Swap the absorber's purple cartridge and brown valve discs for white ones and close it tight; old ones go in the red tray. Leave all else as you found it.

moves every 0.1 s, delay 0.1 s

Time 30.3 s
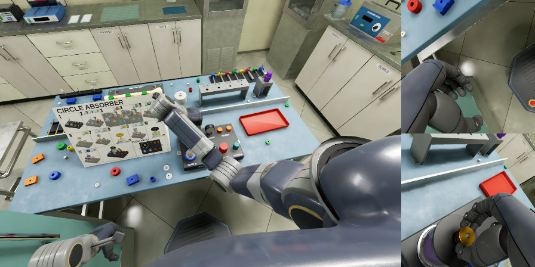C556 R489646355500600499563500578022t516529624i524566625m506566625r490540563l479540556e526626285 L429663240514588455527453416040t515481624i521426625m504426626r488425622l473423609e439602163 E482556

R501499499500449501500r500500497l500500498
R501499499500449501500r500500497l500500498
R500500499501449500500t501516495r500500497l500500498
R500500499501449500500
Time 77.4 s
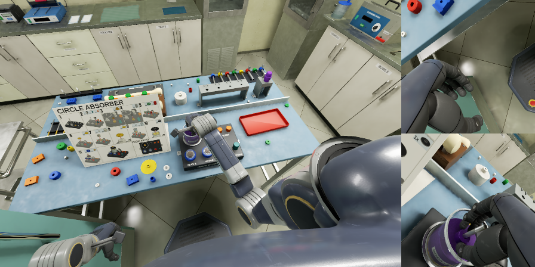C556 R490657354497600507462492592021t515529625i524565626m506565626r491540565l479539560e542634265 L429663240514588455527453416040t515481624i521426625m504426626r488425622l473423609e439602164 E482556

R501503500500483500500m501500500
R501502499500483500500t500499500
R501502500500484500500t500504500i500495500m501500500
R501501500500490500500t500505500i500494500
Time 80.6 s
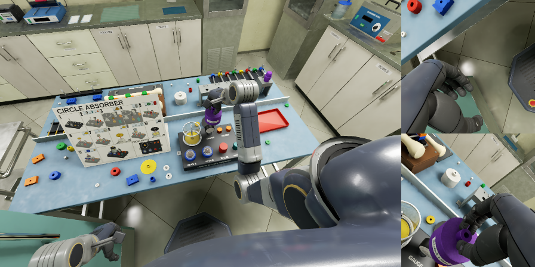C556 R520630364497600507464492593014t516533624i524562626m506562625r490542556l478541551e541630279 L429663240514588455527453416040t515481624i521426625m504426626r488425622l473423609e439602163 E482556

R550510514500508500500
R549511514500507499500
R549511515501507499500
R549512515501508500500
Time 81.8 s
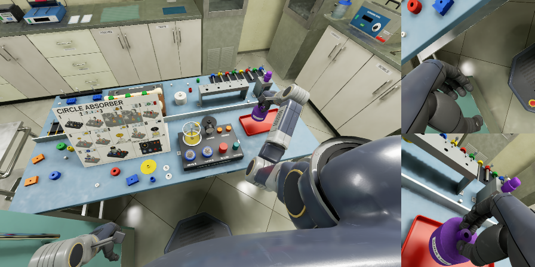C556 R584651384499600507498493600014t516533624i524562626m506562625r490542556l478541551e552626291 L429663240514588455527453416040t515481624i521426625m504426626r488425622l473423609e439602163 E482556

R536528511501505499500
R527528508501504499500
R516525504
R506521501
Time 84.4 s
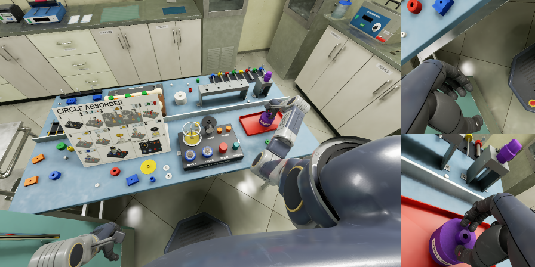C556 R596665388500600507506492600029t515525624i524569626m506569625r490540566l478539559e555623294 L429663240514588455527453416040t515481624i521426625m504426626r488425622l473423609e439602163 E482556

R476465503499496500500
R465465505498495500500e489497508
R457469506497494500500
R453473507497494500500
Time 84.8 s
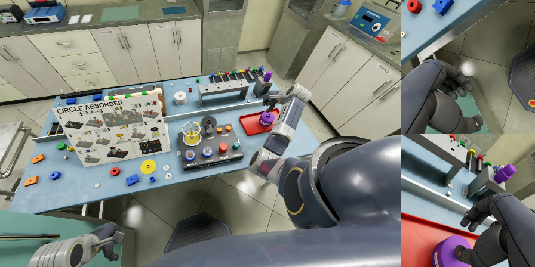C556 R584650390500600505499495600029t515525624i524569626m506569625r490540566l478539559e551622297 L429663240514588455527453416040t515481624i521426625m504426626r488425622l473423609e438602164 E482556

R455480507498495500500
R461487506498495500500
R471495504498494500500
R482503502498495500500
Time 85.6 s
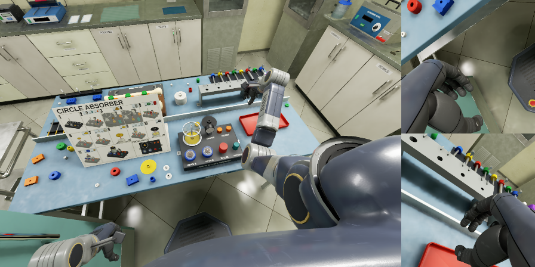C556 R562645394500600500488500599029t515525624i524569626m506569625r490540566l478539559e547621299 L429663240514588455527453416040t515481624i521426625m504426626r488425622l473423609e439602163 E482556

hold
B502500504
R501499499 B509500515
B518501531
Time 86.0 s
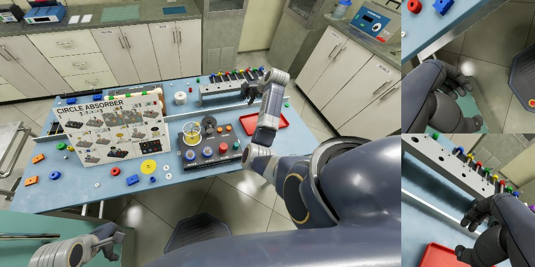C556 R562645394500600500487500599029t515525624i524569626m506569625r490540566l478539559e546621301 L429663240514588455527453416040t515481624i521426625m504426626r488425622l473423609e439602164 E482556

B527502545
B533502557
B538503565
B540503569
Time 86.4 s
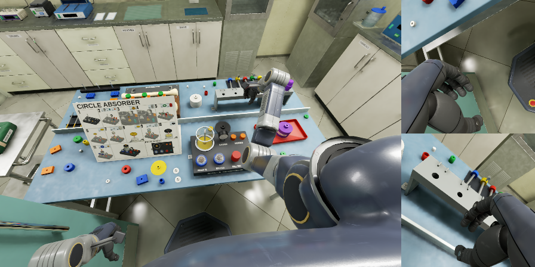C556 R562645394500600500487500599029t515525624i524569626m506569625r490540566l478539559e544621303 L429663240514588455527453416040t515481624i521426625m504426626r488425622l473423609e439602164 E482556

B539503567
B535503562
B530503554
B524502542
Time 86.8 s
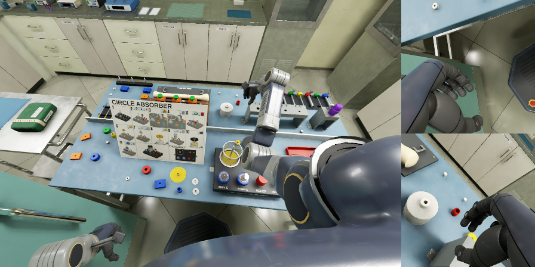C556 R562645393500600500487500599029t515525624i524569626m506569625r490540566l478539559e545621301 L429663239514588455527453416040t515481624i521426625m504426626r488425622l473423609e439602162 E482556

B515501527
B506500511
hold
hold
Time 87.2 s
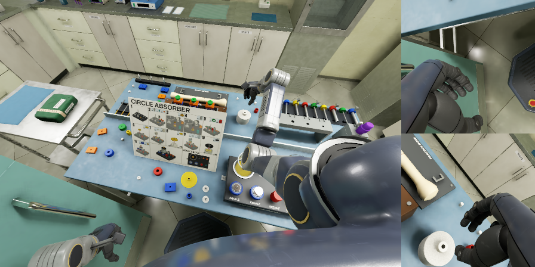C556 R563645393501600500487500599029t515525624i524569626m506569625r490540566l478539559e548621298 L429663239514588455527453416040t515481624i521426625m504426626r488425622l473423609e440601162 E482556

hold
hold
hold
hold
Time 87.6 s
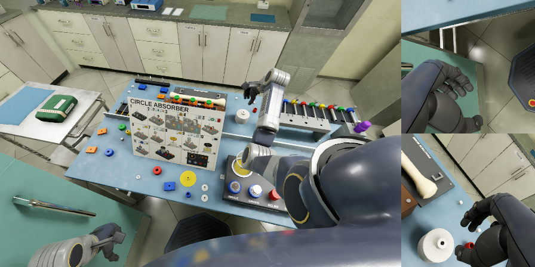C556 R562645394500600500487500599029t515525624i524569626m506569625r490540566l478539559e547621300 L429663240514588455527453416040t515481624i521426625m504426626r488425622l473423609e438602164 E482556

hold
hold
hold
R500509499501500500500
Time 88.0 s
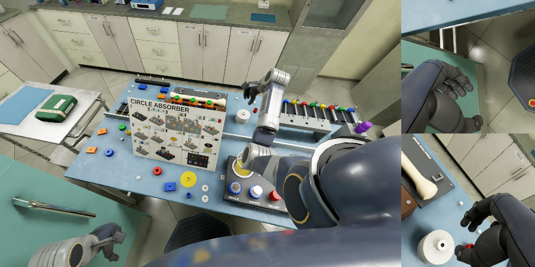C556 R562645394500600500487500599029t515525624i524569626m506569625r490540566l478539559e547621299 L429663240514588455527453416040t515481624i521426625m504426626r488425622l473423609e439602163 E482556

R500520499503500500500
R501529498504500501500
R501532497504500501500
R501527497504500501500
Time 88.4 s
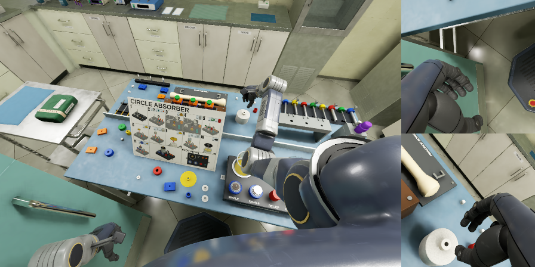C556 R563654393500600504487496599029t515525624i524569626m506569625r490540566l478539559e547624294 L429663240514588455527453416040t515481624i521426625m504426626r488425622l473423609e439602163 E482556

R501518498503500501500
R501508499502501500500
hold
hold
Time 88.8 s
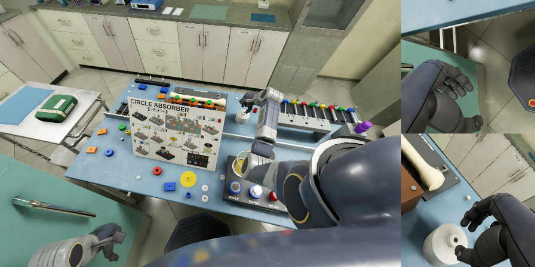C556 R563661393499600508487492599029t515525624i524569626m506569625r490540566l478539559e546625292 L429663240514588455527453416040t515481624i521426625m504426626r488425622l473423609e439602163 E482556

R500499499
R500500499
R500505499
R499511500
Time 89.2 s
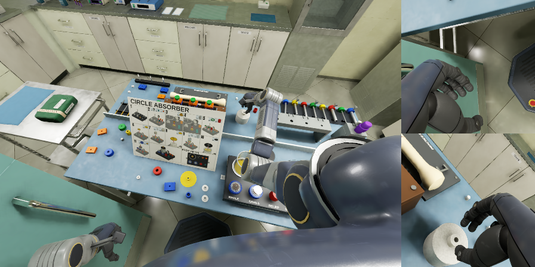C556 R563662393499600508488492599029t515525624i524569626m506569625r490540566l478539559e546626291 L429663240514588455527453416040t515481624i521426625m504426626r488425622l473423609e439602163 E482556

R499515500
R500514500
R501511499
R500507499t500503500i500495500m500497500
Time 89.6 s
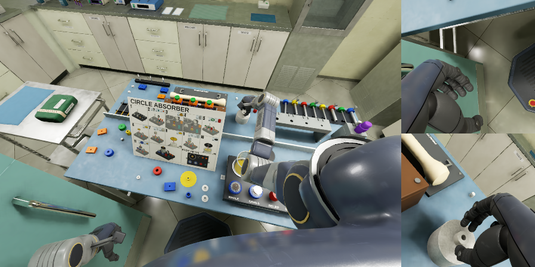C556 R563668394499600507487492599029t515525624i524569626m506569625r490540566l478539559e547626291 L429663240514588455527453416040t515481624i521426625m504426626r488425622l473423609e439602163 E482556

R500503499t500504500i500494500m500496500
Rt500504500i500494499m500496500
Rt500504500i500494499m500496500
Rt500504500i500495500m500496500
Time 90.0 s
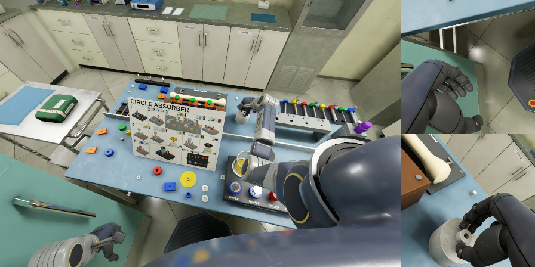C556 R562669394499600508488492599019t515529624i524562625m506564625r490540566l478539559e547626291 L429663240514588455527453416040t515481624i521426625m504426626r488425622l473423609e439602163 E482556

Ri500501500m500496500
Rt499500500i499500500m500501500
Rt500507498i499496499m500498499r500500499
Rt501512496i499492498m500495498r500500497l501500497
Rt501512497m499494498
Rt501512497i499493498m499494498r500500497
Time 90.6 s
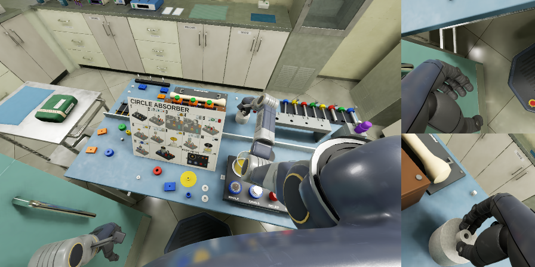C556 R562669394499600508488492599015t515531624i524561625m507562625r490540564l479539558e547626291 L429663240514588455527453416040t515481624i521426625m504426626r488425622l473423609e439602163 E482556

R500498499r500500497l500500498
R500492499m500495498r500500497l500500498
R500483498r500500497l500501498
R499468497t501514495i498492497m500494497r500500497l501501498
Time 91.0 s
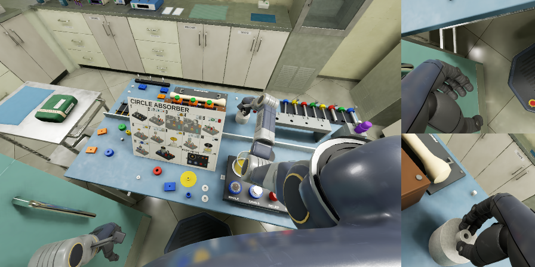C556 R562668393499600507488493599015t515531624i524561625m506562625r490540561l479540555e546626291 L429663240514588455527453416040t515481624i521426625m504426626r488425622l473423609e439602163 E482556

R498457495t501516495i498491497m500493497l500501498
R495450491501499500500t502517494i498490497m500492497r500501498l500501498
R492448486500498500500
R490449482500498500500r500501499l500501498
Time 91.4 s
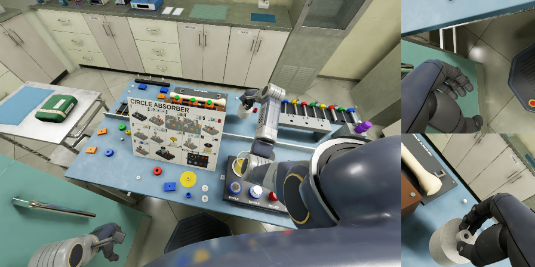C556 R561649391499600508487492599014t515532624i524561625m506561625r490540558l479541552e546625292 L429663240514588455527453416040t515481624i521426625m504426626r488425622l473423609e439602163 E482556

R488451479500498500500r500501499
R486454475499497501500
R485455473
R484456470500498500500r499501499
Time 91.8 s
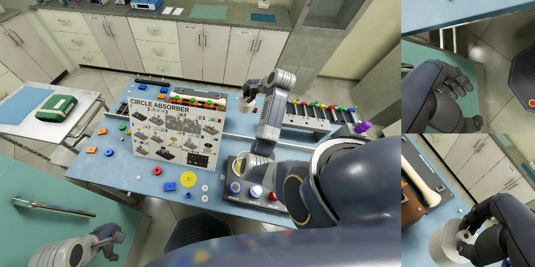C556 R555629382498600508483492598014t515532624i524561626m506561625r490541557l478542551e545625293 L429663240514588455527453416040t515481624i521426625m504426626r488425622l473423609e439602163 E482556

R483458468500497500500
R482460467
R480462466499498500500
R479465463499497500500
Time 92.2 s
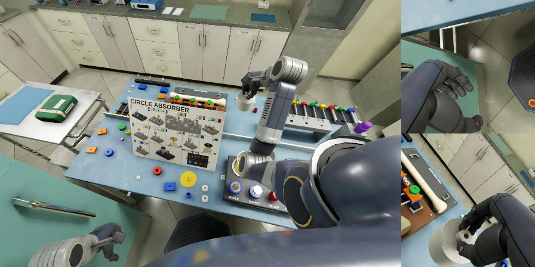C556 R548611368499600509481491598014t515532624i524561626m506561625r490542556l478542551e544623295 L429663240514588455527453416040t515481624i521426625m504426626r488425622l473423609e439602163 E482556

R480468464
R484476472500498500500e520495507
R489484480e549496503
R493491483499499501500e559493500
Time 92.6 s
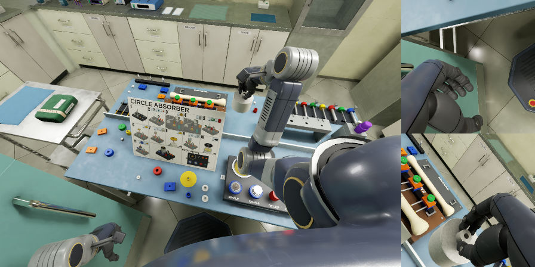C556 R540600355499600509477491597014t515532624i524561626m506561625r490542556l478542551e553621298 L429663240514588455527453416040t515481624i521426625m504426626r488425622l473423609e439602163 E482556

R493493484e551489501
R492492484499499501500e541486503
R487490477e543480504
R480488465500498500500e549470506
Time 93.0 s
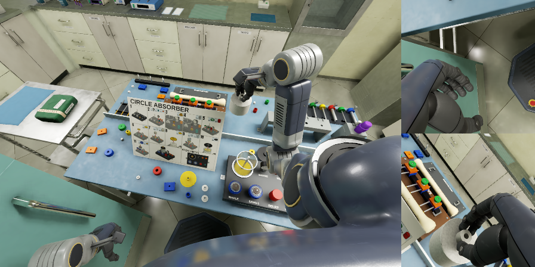C556 R535596348498600508476491597014t515532624i524561626m506561625r490542556l478542551e572615298 L429663240514588455527453416040t515481624i521426625m504426626r488425622l473423609e438602163 E482556

R477494458499498500500e543470506
R478505458499498500500e525481502
R481517464499498501500e517494492
R484528472500498501500e520502479
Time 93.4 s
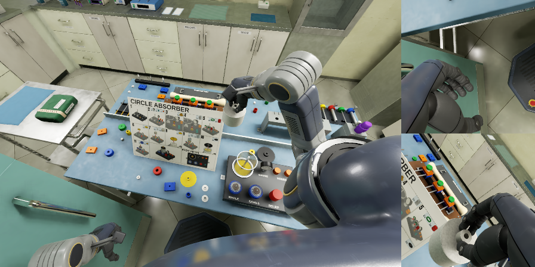C556 R526597332499600508474492596014t515532624i524561626m506561625r490542556l478542551e585607298 L429663240514588455527453416040t515481624i521426625m504426626r488425622l473423609e439602164 E482556

R489534481500498500500e523504470
R494534488499498500500e522506466
R497528493499498501500e514508467
R498521496500498501500e507509473
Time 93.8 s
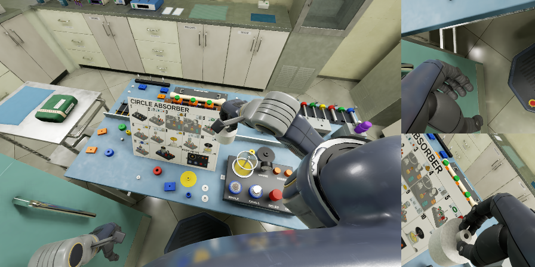C556 R522612325498600507471492595014t515532624i524561626m506561625r490542556l478542551e594609284 L429663240514588455527453416040t515481624i521426625m504426626r488425622l473423609e439602164 E482556

R499512498e503506483
R500504499
hold
hold
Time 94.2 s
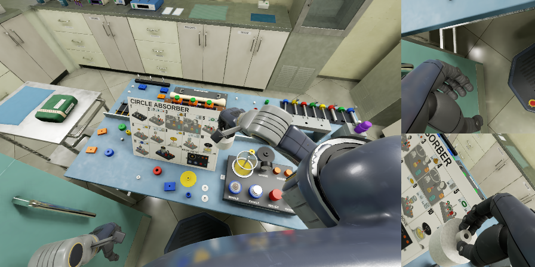C556 R522616324497600508470492595014t515532624i524561626m506561625r490542556l478542551e594611280 L429663240514588455527453416040t515481624i521426625m504426626r488425622l473423609e439602164 E482556

B498500496
R500499499 B491500485
B482500469
B474501454
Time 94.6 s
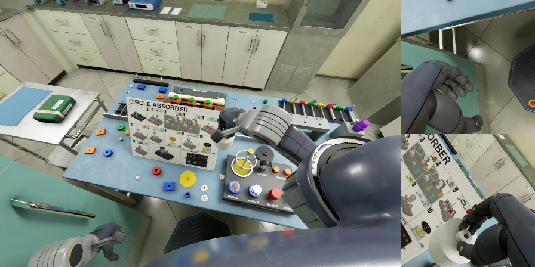C557 R522616324498600507470492595014t515532624i524561626m506561625r490542556l478542551e597611275 L429663239514588455527453416040t515481624i521426625m504426626r488425622l473423609e439602162 E482556

B467501443
B463501435
B461502432
B462502433
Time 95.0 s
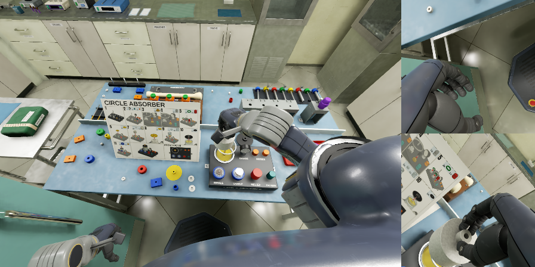C556 R522616324497600508470492595014t515532624i524561626m506561625r490542556l478542551e596611275 L429663239514588455527453416040t515481624i521426625m504426626r488425622l473423609e437602163 E482556

B465502438
B470501447
B477501459
B486500474
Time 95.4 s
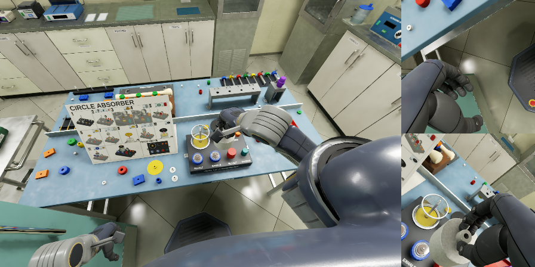C556 R521616325497600508470492595014t515532624i524561626m506561625r490542556l478542551e595611278 L429663240514588456527453416040t515481624i521426625m504426626r488425622l473423609e438602164 E482556

hold
hold
R497500504 B500500500
R493499507
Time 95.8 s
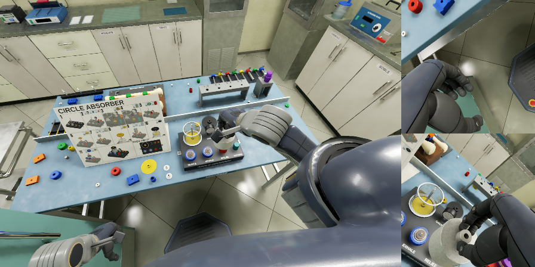C556 R521616324497600508470492595014t515532624i524561626m506561625r490542556l478542551e594611280 L429663240514588455527453416040t515481624i521426625m504426626r488425622l473423609e438602164 E482556

R487498510500499500500
R478499518500497500500
R469500527500497500500
R463502534500497500500e476490540
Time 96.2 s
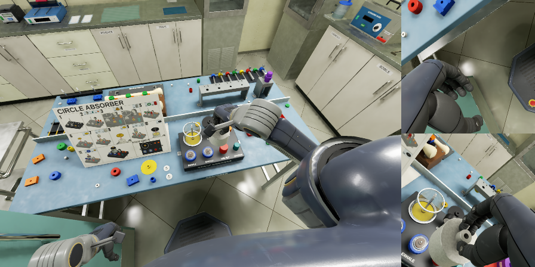C556 R514616332497600507467493594014t515532624i524561626m506561625r490542556l478542551e587609293 L429663240514588455527453416040t515481624i521426625m504426626r488425622l473423609e438602164 E482556

R461504536501497500500e476489536
R462507535501498500500e476491530
R465510531501498500500e476493524
R472513525501497500500t502516495i498489496r500501500e481497515
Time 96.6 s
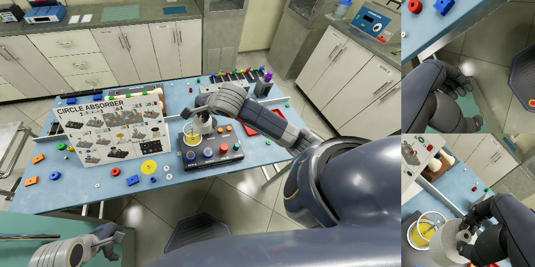C556 R498619347498600507464493593014t515532624i524561626m506561625r490542556l478542551e577605307 L429663240514588455527453416040t515481624i521426625m504426626r488425622l473423609e439602163 E482556

R479516519500497501500e487500507
R488515511500498501500e494502501
R495513505
R499507501501499500500
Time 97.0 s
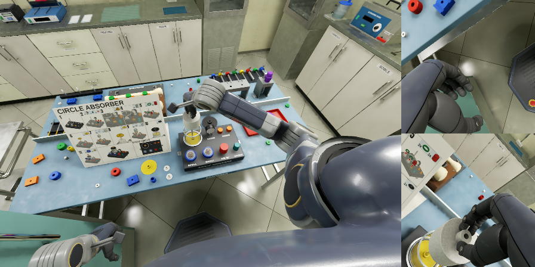C556 R490626354497600506460493592014t515531624i524560625m506561625r490543556l478542551e573606308 L429663240514588455527453416040t515481624i521426625m504426626r488425622l473423609e439602163 E482556

hold
hold
hold
hold
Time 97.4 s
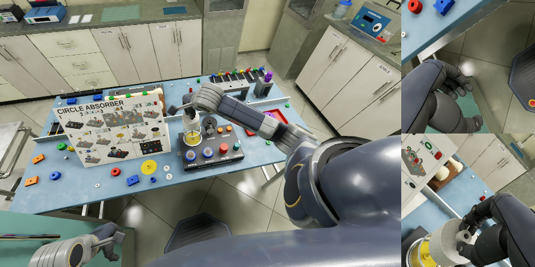C556 R489628355497600507460493591014t515531624i524560625m506561625r490543556l478542551e573606308 L429663240514588455527453416040t515481624i521426625m504426626r488425622l473423609e439602163 E482556

R501505497
R502511496
R502511496
R501509498
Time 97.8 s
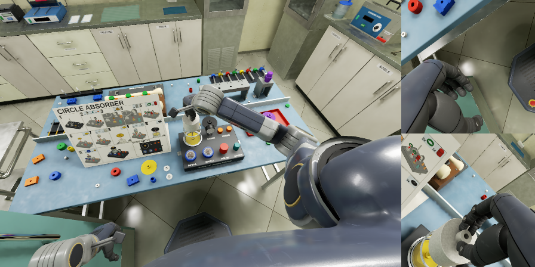C556 R490631354497600507460493591014t515531624i524560625m506561625r490543556l478542551e574608306 L429663240514588455527453416040t515481624i521426625m504426626r488425622l473423609e439602163 E482556

R500511499
R500513499
R500511499
R501507499
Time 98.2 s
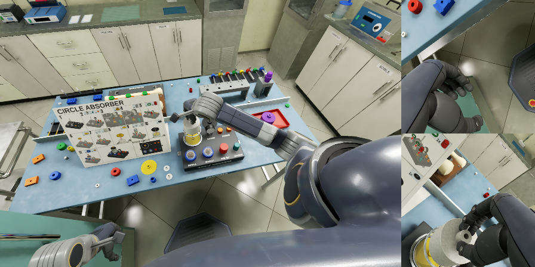C556 R490637354497600506460493591014t515531624i524560625m506561625r490543556l478542551e574611303 L429663240514588455527453416040t515481624i521426625m504426626r488425622l473423609e439602163 E482556

R501503499
hold
hold
R500508499e502502498
